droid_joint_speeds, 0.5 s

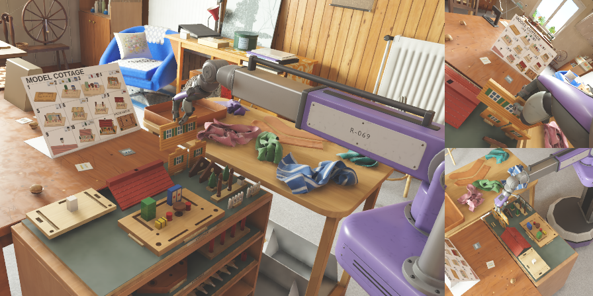R joints -20 90 204 3 -53 -5, 794 291 209, 2 0 -100, 91 41 1, 3, tips 17 50 118, 24 68 123, 7 68 125, -9 31 78, -18 32 70. Torso joints 653. Base. Camera -299 714 692, 80 -42 -43, -42 -90 10

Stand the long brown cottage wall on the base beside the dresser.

[-0.30, -0.12, -0.150, -0.24, 0.19, 0.39, 1.00, 0.000, 0.000, 0.000, 0.000, 0.000, 0.000, 0.000, 0.000, 0.000, 0.000, 0.000, 0.000, 0.000, 0.000, 0.000, 0.000, 0.000, 0.000, 0.000]
